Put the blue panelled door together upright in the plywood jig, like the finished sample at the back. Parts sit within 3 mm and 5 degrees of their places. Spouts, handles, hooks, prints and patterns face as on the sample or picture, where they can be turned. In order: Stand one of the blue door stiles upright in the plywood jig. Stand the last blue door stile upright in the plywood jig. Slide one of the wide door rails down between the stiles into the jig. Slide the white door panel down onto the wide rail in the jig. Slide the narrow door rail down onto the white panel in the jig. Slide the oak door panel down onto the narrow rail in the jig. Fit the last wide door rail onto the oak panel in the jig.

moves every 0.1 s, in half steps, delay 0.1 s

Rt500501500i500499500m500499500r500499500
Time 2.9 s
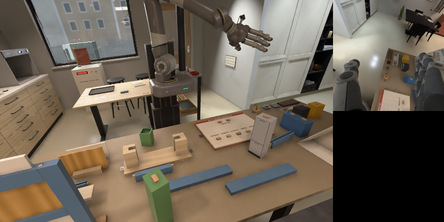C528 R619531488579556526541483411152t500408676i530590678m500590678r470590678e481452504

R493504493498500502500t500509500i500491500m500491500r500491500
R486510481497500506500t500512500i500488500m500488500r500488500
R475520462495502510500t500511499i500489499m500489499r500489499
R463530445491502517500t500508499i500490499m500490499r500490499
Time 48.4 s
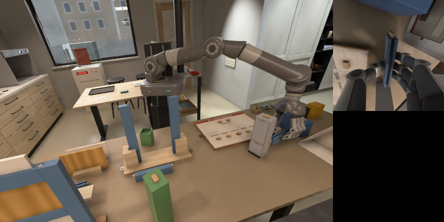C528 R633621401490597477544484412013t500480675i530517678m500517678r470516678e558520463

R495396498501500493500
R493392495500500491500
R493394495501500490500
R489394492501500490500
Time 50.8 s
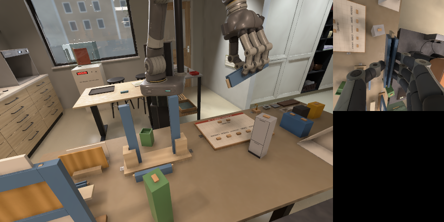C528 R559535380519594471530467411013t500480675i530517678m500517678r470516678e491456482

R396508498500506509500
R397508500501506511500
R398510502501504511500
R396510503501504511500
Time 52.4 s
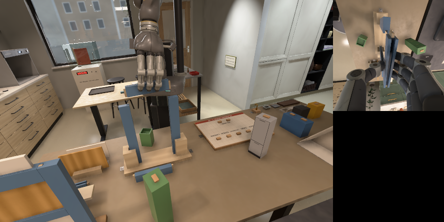C528 R477544385486597479528483405013t500480675i530517678m500517678r470516678e477452495

R498502501
hold
hold
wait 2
R500498500i500486494r500487495
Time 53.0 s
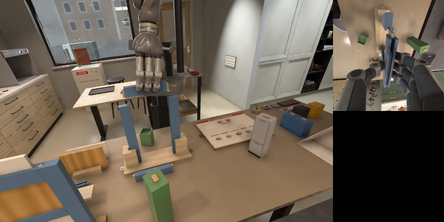C528 R476544385484597479527484405013t500480675i530517678m500517678r470516678e477452495

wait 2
R503506501503498496500
R504510500506498490500
R505514497506498485500
R505514497506498485500
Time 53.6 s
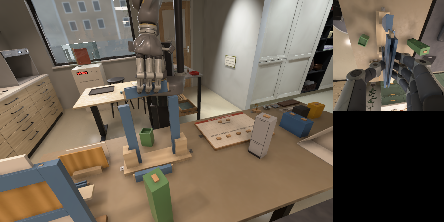C528 R477546385490598482528485405013t500480675i530517677m500517678r470516678e477453492

R503514501504498491500
R503516501502500495500
R500516500
R497512499
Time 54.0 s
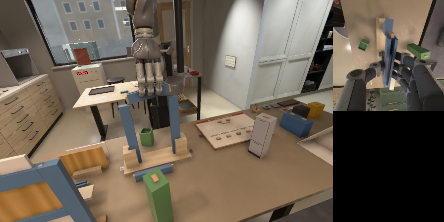C528 R478550385496599484528486405013t500480675i530517677m500517678r470516678e477453490

R493508499
R490506499
R489504497
R492504498501500502500
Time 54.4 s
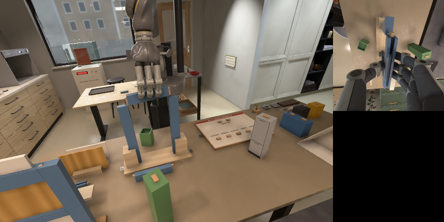C528 R477551385495599484528486405013t500480675i530517678m500517677r470516678e477453490

R497506499498500505500
R503508501498500508500
R504508503497500511500
R505510502497500511500
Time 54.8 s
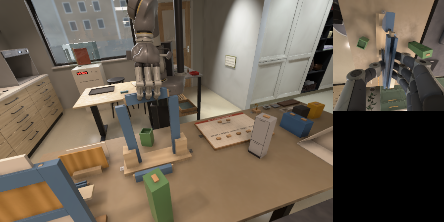C528 R476552385490598483528486405013t500480675i530517678m500517677r470516678e478453490

R505514502498498508500
R505522502
R504530503501500502500
R504534503
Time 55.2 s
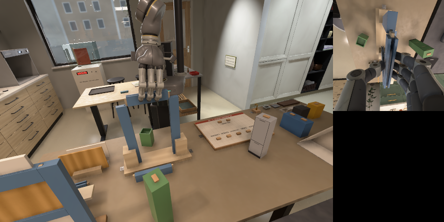C528 R477554385485597481530486406013t500481675i530517677m500517677r470516678e478453490

R503524501t500523489i500485495m500486494
hold
hold
hold
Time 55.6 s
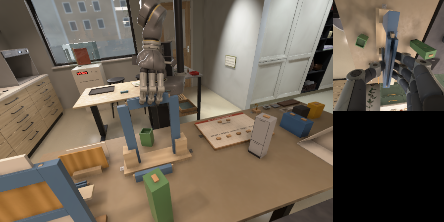C528 R477557385484597481529486405013t500481675i530517677m500517677r470516678e478453489

R503510501
Rt500518493i500489496m500489496r500489496
R503506501t500506498i500496499m500496499r500496499
R502502499t500499500i500501500m500501500r500501500
R501502497t500498500i500502500m500502500r500502500
Rt500497500i500503500m500503500r500503500
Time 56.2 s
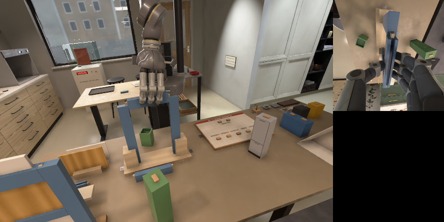C528 R477557385484597481529486405016t500479675i530519678m500518678r470518678e479453489

R500498500498500497500t500497500i500503500m500503500r500503500
R498492501497500490500
R495486503494500485500
R492484502491500480500i500501500m500502500r500503500
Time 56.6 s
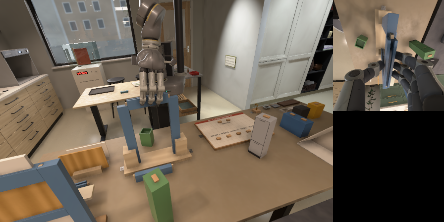C528 R477556385489597480529483406022t500476675i530522678m500521678r470521678e477453492

R492484502490500478500t500499500i500502500
R494484501491500480500i500501500m500501500r500500499
R495488503493500483500t500502500i500499500m500498500r500497499
R498492501496500489500t500501501m500499501r500499500
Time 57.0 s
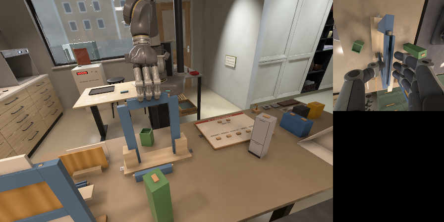C528 R476552385504596473525473407024t500475675i530523678m500523678r470522678e475452497

R497496499499500494500t500503500m500498500r500498500
Rt500499500i500501500m500501500r500501500
R500500500t500499500i500500501m500500499
Rt500504500i500497500m500496500r500496500
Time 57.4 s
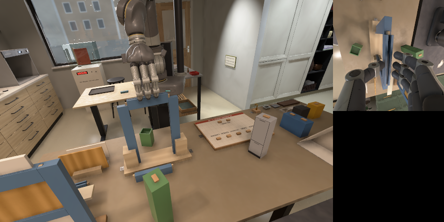C528 R476552385508596472524471407021t500477675i530522678m500522678r470521678e474452498

Rt500504500i500495500
Rt500504500i500494499
Rt500504500i500495500m500495500r500495500
Rt500499500i500501500m500499500r500500501
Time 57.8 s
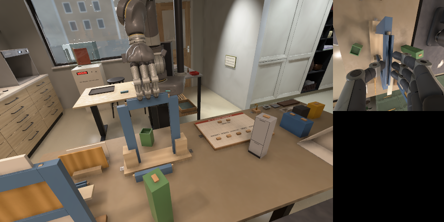C528 R476551385508596472524471407015t500479676i530518678m500518678r470517678e474452498

Rt500509496i500496498m500496498r500496498
Rt500519492i500491496m500491496r500491496
Rt500526488i500487495m500487495r500487494
R500502500
R500512500i500488496m500487495r500487495
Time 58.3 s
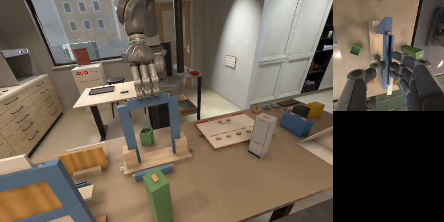C528 R476551385508596472524471408006t500485674i530514676m500515677r470514677e474452498

R500526500t500516493i500489496
R499542498t500512495i500489496m500489496
R499558498
R501572497
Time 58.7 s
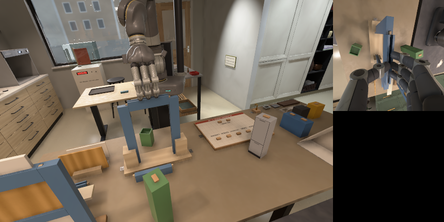C528 R476554386508595471524470408000t500493670i530514677m500514677r470514677e475452496

R499578498
R499580498
R498580497
R498570497
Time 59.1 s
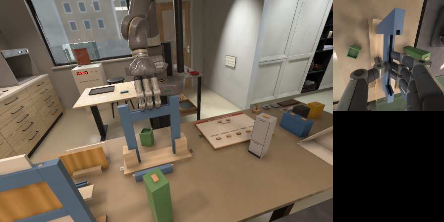C528 R476567386508595471524470408000t500493670i530514677m500514677r470514677e476453490

R498560497
R498542497
hold
hold
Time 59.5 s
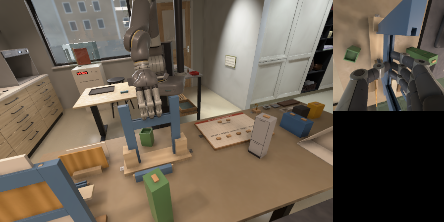C528 R476574386508595471524470408000t500493670i530514677m500514677r470514677e476453487

R498536497
R498554497
R498568497
R498576497e515514448
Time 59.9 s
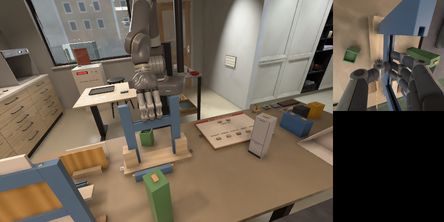C528 R476579386508595471524470408000t500493670i530514677m500514677r470514677e477454483

R498580497
R498582497
R498582497
R498582497
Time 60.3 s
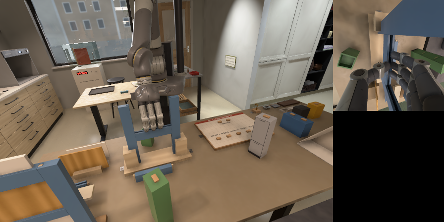C528 R476592386508595471524470408000t500493670i530514677m500514677r470514677e479457474

R498574497
R500558496
R500530496t500505498i500494497m500494497r500493498
R500510496t500492503i500503500m500503500r500503500
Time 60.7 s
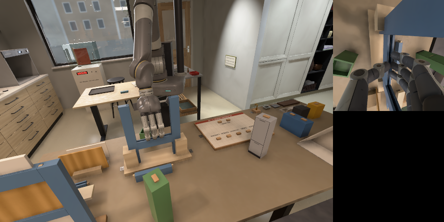C528 R476602386508595471524470408000t500493670i530514677m500514677r470514677e479459468

R500506496t500482505i500509501m500509501r500509501
R498502497t500480505i500511501m500511501r500511501
R499490498t500479506i500508501m500508501
R498474505t500489503r500504501
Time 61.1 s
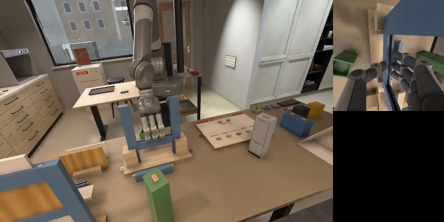C528 R476602386508596472524471407021t500478674i530522678m500522678r470522678e479459469

R496482523t500497501r500501500
R492502534501500502500t500502500
R491520525505500502500r500499500
R496530509505500502500
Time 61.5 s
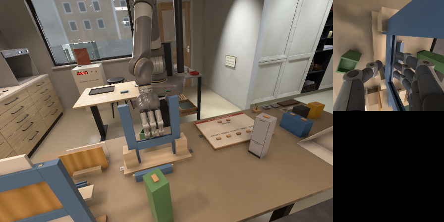C528 R474599391507596472524472407029t500472676i530524678m500524678r470524678e478458472

R499544503508500502500
R501554502508500502500
R500576504510500501500i500500501
R501588502510500501500
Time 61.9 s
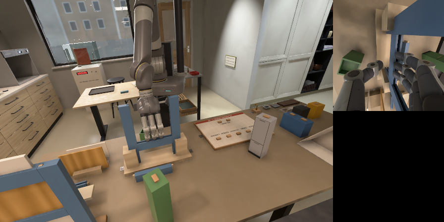C528 R474607391506597475525475407028t500473676i530525677m500525677r470524677e478461464

R501578502
R500562504r500500501
R500554504m500500502
R500552504r500500502
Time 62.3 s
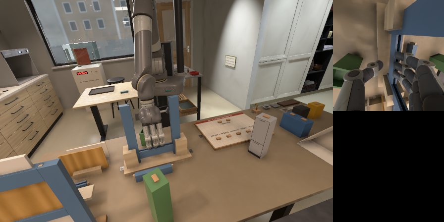C528 R474617391506597476525475406028t500473676i530524677m500524677r470524677e476465456

R500552504i500500502
R500550504510502501500
R500542504
Ri500500502
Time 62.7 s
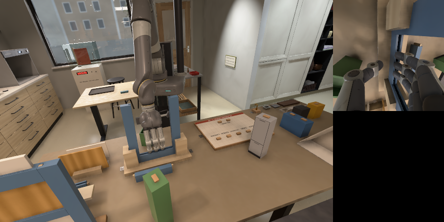C528 R474621391506597476524476406027t500473676i530524678m500524678r470524678e474467453

hold
hold
R501520502510500501500
R502506499m500500502
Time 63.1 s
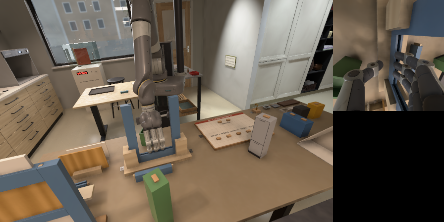C528 R474621391506597476524475406028t500473676i530524678m500524678r470524678e474467453

R501486497
R502464499
R498442505i500500499m500500499
R494430515r500500499
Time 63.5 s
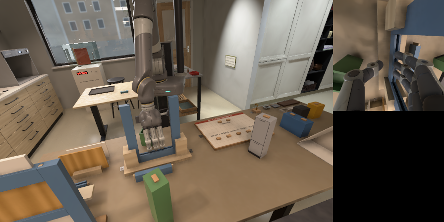C528 R474615391506598479525479405028t500473676i530524680m500524680r470524679e479464460

R493426529
R490428540i500500499m500499499r500499499
R489442538500500500500t500501500
R488456532499500503500
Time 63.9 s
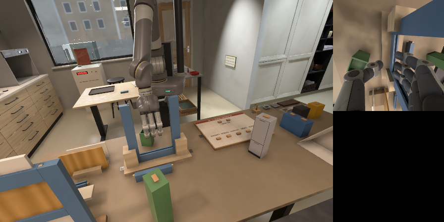C528 R473599398505598479524479405027t500473676i530524678m500524678r470524678e478456477

R482474526497500504500
R470486524496500505500
R446498526496502509500
R423508522495502512500
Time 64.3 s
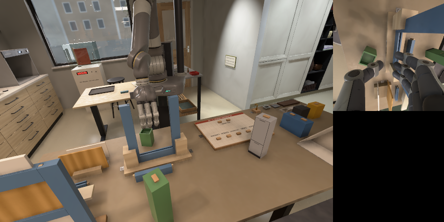C528 R467594404502597476525477406026t500474676i530524678m500523678r470524678e476454486

R406512516496502514500
R397512509498502513500
R393510500500502512500
R392508491501502511500
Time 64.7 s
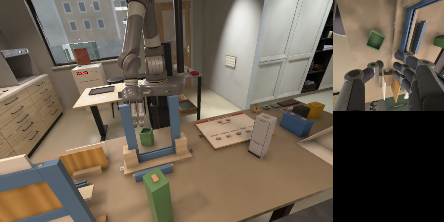C528 R445596407493596474526477406025t500474676i530524678m500523678r470523678e473454483

R392504482500500509500e484512454
R393500477501500506500
R397496470504502503500
R396494464504502500500
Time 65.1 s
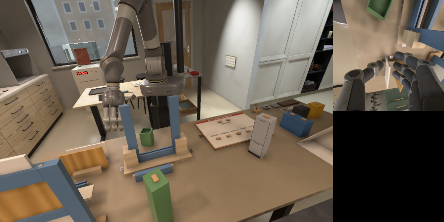C528 R421596403488596475527479406025t500474676i530524678m500523678r470523678e467458473

R399492458504500495500
R403492458507500492500
R418496459509498488500
R436502462508498486500
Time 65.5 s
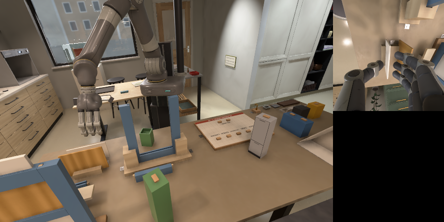C528 R399595394494598481526483405025t500474676i530524678m500523678r470523678e456466459

R460508477508500486500
R481512490505500488500
R494508497502500495500
hold
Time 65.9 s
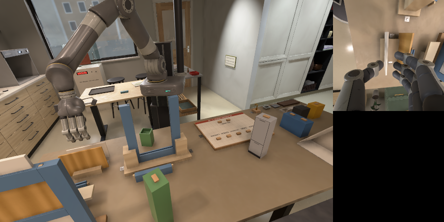C528 R392597389503599486525486404025t500474676i530524678m500523678r470523678e449471453

R503500501500500500500
hold
hold
hold
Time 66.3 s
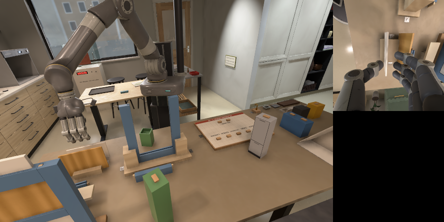C528 R392597389504599486525486404025t500474676i530524678m500523678r470523678e449471453

hold
R499514498
R499532498
R499548498
R499556498
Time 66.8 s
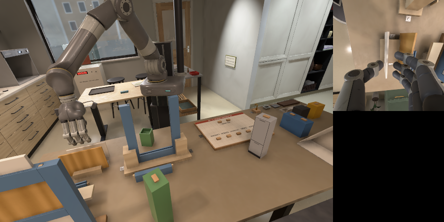C528 R392603389504599487525486404025t500474676i530524678m500523678r470523678e447474450

R500552500
R500540500
R500530500
R502522499
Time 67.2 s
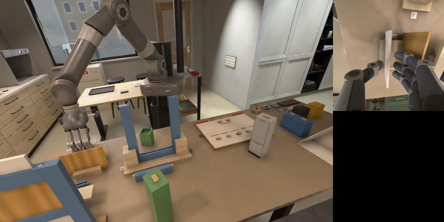C528 R392613389504599487525486404025t500474676i530524678m500523678r470523678e444478447

R500512500
hold
R501500502
Rt500505500i500497500m500496500r500496500
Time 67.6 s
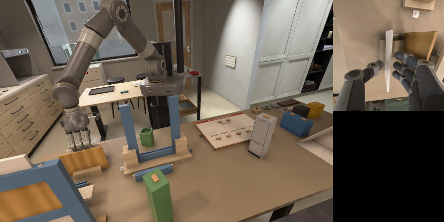C528 R392615389504599486525486404025t500474676i530524678m500523678r470523678e444479446

Rt500506500i500496500r500495500
Ri500496500m500496500r500495500
Rt500506500i500496500m500495500r500495500
Rt500506500i500496500r500495500
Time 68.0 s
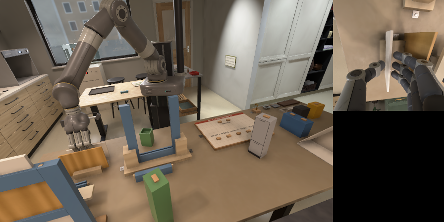C528 R392615389504599486525486404015t500480676i530520678m500519678r470518678e444479446

Rt500506500i500496500m500495500r500495500
Rt500506500i500496500m500495500r500495500
Rt500506500i500496500m500495500r500495500
Rt500506500i500496500m500495500r500495500
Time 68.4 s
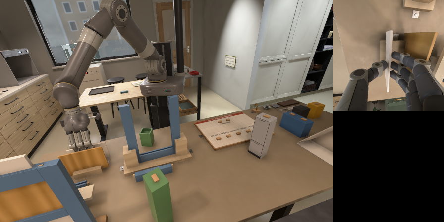C528 R392614389504599486525486404004t500486676i530515678m500513678r470513678e444479446

Rt500500499i500496501m500500499r500499500
Ri500495500m500500499r500500499
Rt500507497i500499499m500496499r500496498
Rt500516494i500496497m500492498r500492497
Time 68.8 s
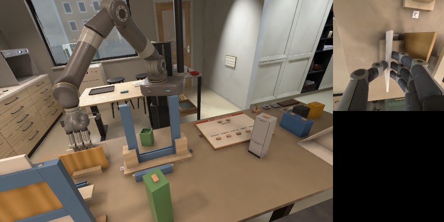C528 R392615389504599486525486404004t500486676i530512679m500513678r470512678e444479446

Rt500523490i500493496m500489496r500488496
Rt500522489i500490495m500488495r500487495
Ri500490496
Rt500521490
hold
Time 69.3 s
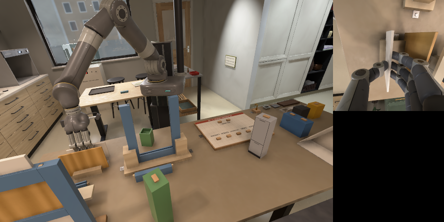C528 R392615389503599486525486404000t500489676i530513678m500512678r470512678e444479446

Rm500487495
R500496500e509500495
R500484500e513494499
R502468499e513486511
R500448500
R503432501499502503500
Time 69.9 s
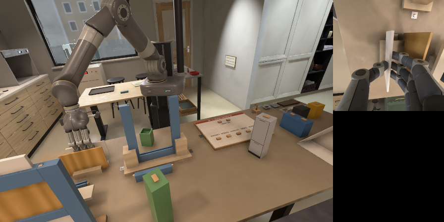C528 R392610389504599486525486404000t500489676i530513678m500512678r470512678e447476448

R510418506495502507500
R519410514492500511500
R533408523492500514500
R542410527493502513500
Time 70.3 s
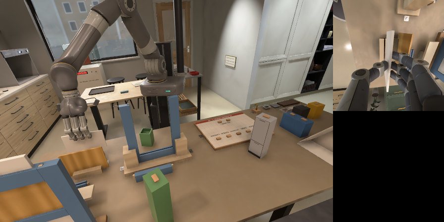C528 R395591391497598482525483405000t500489676i530513678m500512678r470512678e457464462

R552416528494500510500
R559420529495500507500
R565424530494500506500
R570426528495500503500
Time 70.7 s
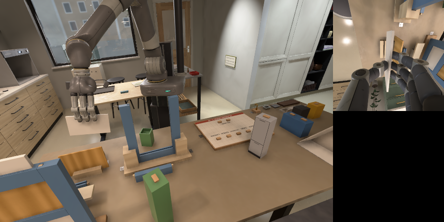C528 R407572397489596476526479406000t500489676i530513678m500512678r470512678e468454484

R573430524497500502500
R577432519498500501500
R581436514497500499500
R582436512498500497500
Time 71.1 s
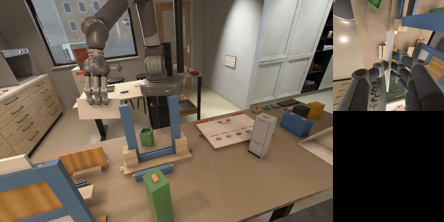C528 R423557402487595472527476407000t500489676i530513678m500512678r470511678e471452506

R585440505499500494500
R587442495498498492500
R587444488501498493500
R589446483502498492500
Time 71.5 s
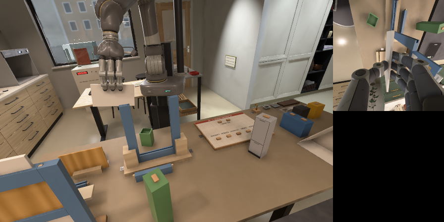C528 R442543403491595470526473407000t500489676i530513678m500512678r470511678e472452517

R587450472504498491500
R584454462506498490500t500520490m500486494r500488495
R583460452508498489500
R577468446510500490500
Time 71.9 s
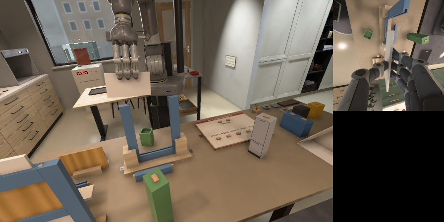C528 R462532397497596473526474407000t500489676i530513678m500512678r470511678e473452511

R563478449514500492500
R546490454513498495500
R528500468511498496500
R514506483510500497500
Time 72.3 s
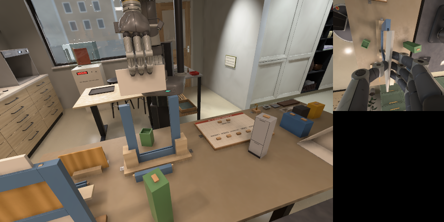C528 R475529386502598483525483405000t500489676i530513678m500512678r470511678e475452495

R503504494505500497500
hold
hold
hold
